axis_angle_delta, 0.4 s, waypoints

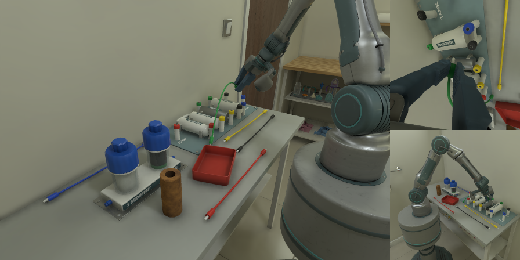R 604 -94 159, 47 32 -82, -87 28 -39, 11. Base. Camera -206 664 508, 75 -48 -46, -54 -84 0

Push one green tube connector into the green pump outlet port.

position: 4.4 4.7 1.8; rotation: 0.99 -0.11 -0.09 18.8; gripper: 0.0
base: 0.0 0.0 0.0
